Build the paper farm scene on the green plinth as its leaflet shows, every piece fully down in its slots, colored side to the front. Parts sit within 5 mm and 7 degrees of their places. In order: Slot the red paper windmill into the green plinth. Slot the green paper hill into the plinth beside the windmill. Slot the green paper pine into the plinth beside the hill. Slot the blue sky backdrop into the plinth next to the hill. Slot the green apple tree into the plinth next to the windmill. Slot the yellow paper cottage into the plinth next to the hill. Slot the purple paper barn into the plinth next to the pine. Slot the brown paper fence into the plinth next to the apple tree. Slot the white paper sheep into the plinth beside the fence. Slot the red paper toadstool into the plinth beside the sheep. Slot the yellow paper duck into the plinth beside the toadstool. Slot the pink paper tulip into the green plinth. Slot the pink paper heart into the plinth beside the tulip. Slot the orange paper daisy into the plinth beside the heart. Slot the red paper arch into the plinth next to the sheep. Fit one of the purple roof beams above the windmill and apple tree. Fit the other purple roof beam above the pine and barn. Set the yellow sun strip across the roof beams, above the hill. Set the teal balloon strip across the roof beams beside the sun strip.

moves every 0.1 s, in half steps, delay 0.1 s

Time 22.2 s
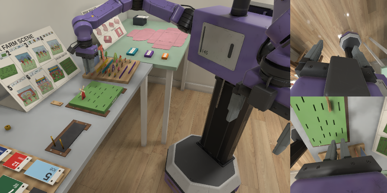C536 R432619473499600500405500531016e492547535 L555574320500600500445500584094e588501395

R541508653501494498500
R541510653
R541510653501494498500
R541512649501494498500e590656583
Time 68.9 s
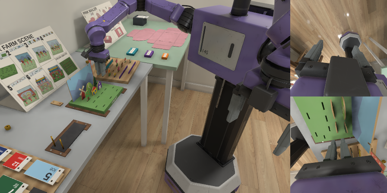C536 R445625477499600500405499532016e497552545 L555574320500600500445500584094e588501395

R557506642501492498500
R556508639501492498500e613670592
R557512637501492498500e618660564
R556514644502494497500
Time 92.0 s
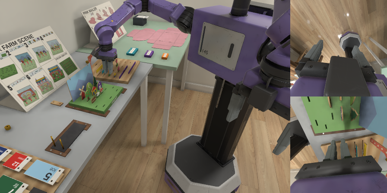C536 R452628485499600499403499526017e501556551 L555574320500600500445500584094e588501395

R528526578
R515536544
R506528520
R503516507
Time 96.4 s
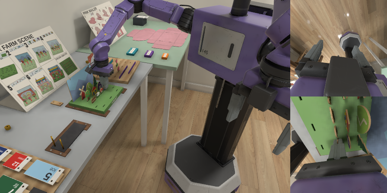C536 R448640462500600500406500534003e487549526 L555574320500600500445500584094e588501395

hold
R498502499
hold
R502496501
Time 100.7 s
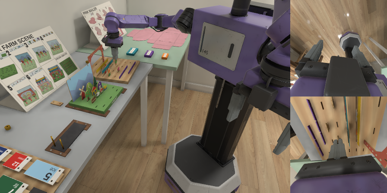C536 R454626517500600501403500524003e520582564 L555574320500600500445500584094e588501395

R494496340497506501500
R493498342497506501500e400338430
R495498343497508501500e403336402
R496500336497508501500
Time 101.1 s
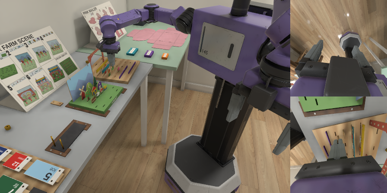C536 R453625491500600501404499527003e503558553 L555574320500600500445500584094e588501395

R495500331
R496502329496506500500
R495502331
R495502331496506500500
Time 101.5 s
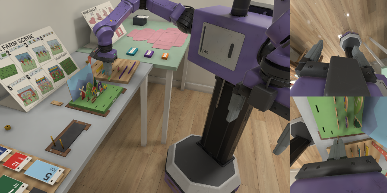C536 R452625468500600502405499530003e493546536 L555574320500600500445500584094e588501395

R495500334
R496502344497504501500
R498508361
R498520403497502501500
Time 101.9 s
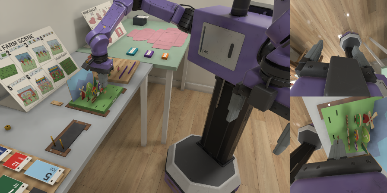C536 R451626437500600501406500533003e484544506 L555574320500600500445500584094e588501395

R497530442
R497526477
hold
hold
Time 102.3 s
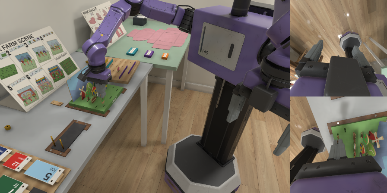C536 R451629428500600500406500534003e483546499 L555574320500600500445500584094e588501395

hold
hold
R503506499
R504512500
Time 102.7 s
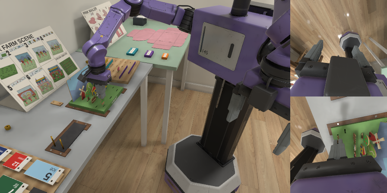C536 R451630427500600500406500534003e483547499 L555574320500600500445500584094e588501395

R504514500
R502510501
R500512500
R500518500
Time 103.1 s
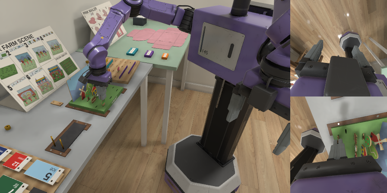C536 R451632427500600500406500533003e483547499 L555574320500600500445500584094e588501395

R500522500
R502524501
hold
hold
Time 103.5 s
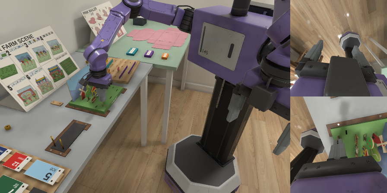C536 R451635428500600500406500534003e483549499 L555574320500600500445500584094e588501395

R500504500
hold
hold
R500504500500500500513
hold
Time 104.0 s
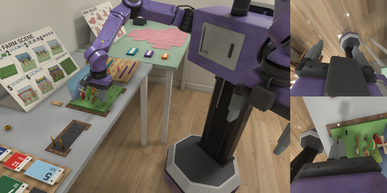C536 R451636428500600500406500534003e483549499 L555574320500600500445500584094e588501395

hold
hold
hold
hold
R500496500
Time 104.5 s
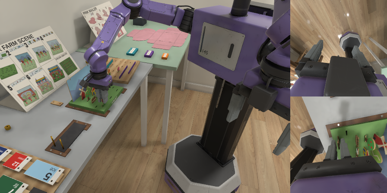C536 R451636427500600500406500534016e483549499 L555574320500600500445500584094e588501395

R500482500
R501464503
R503444523
R505432550500498500500
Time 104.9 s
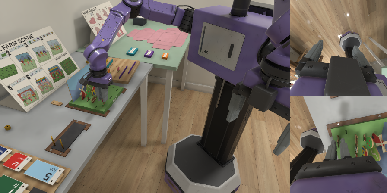C536 R451632428500600500406500533016e483547500 L555574320500600500445500584094e588501395

R510446592
R513470625500496500500
R516494648500494500500
R516506655501494498500
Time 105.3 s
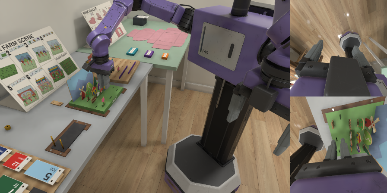C536 R453625443499600499405500532016e485543513 L555574320500600500445500584094e588501395

R517512657501494498500
R518514656503494499500
R518514656503494499500
R520514657503494499500
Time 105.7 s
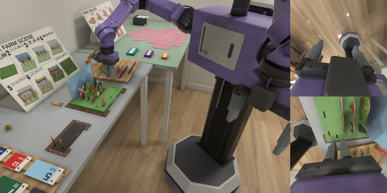C536 R455626469499600499404500529016e493547537 L555574320500600500445500584094e588501395

R519514654501492498500
R519516650501492498500e606684599
R519518638501494498500e607666570
R517520627e599616546
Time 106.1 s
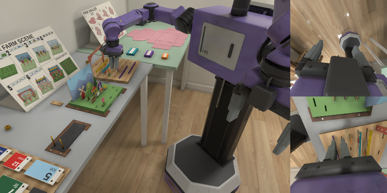C536 R458629496499600498403500524016e513576561 L555574320500600500445500584094e588501395

R512522601e576566529
R507524565e546538514
R504520535e522516506
hold
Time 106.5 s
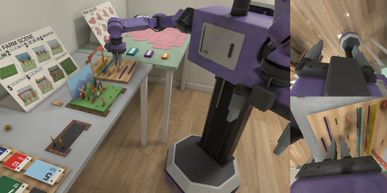C536 R460632509500600499403500524016e522585565 L555574320500600500445500584094e588501395

hold
hold
hold
R498520499500498500500
R497540501
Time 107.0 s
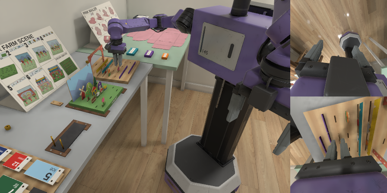C536 R460633510500600500403500524016e523586565 L555574320500600500445500584094e588501395

R497546501
R499534502
R499518502
R500508500502500501484
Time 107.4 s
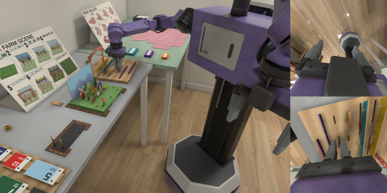C536 R460639510500600500403500523016e524587565 L555574320500600500445500584094e588501395

hold
hold
hold
R500498500
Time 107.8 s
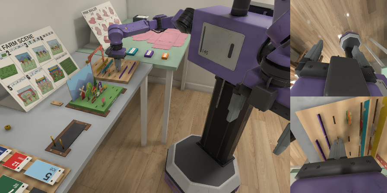C536 R460640510500600500403500523003e524586565 L555574320500600500445500584094e588501395

R500484500
R499466497
R499450478
R499444451
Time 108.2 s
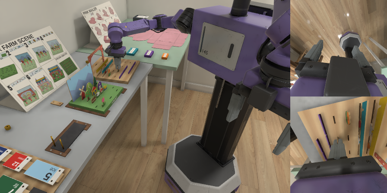C536 R459636510500600500403500523003e523585565 L555574320500600500445500584094e588501395

R497456409498502499500
R496474376498504499500
R494488359500508500500
R493494353500510500500
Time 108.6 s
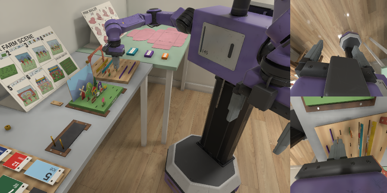C536 R459630495500600501403500524003e513577561 L555574320500600500445500584094e588501395

R494498351497512501500
R496500344496510500500
R496502341496508500500
R497502342496506500500
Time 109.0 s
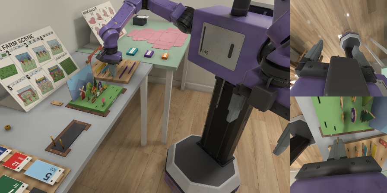C536 R458629468500600502405499530003e493546537 L555574320500600500445500584094e588501395

R497506354496506500500
R499510371
R498520410497504501500
R499528451
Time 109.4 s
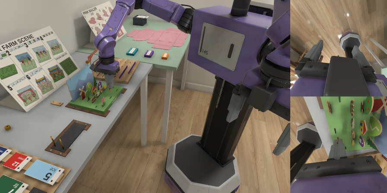C536 R457631446500600501406500533003e486543517 L555574320500600500445500584094e588501395

R499526483
R499516497
hold
hold
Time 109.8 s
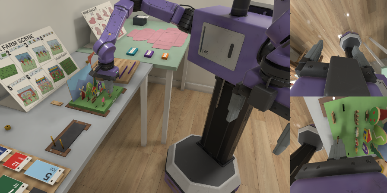C536 R457634444500600500406500534003e485544514 L555574320500600500445500584094e588501395

hold
R500506500
R500514500
R500520500
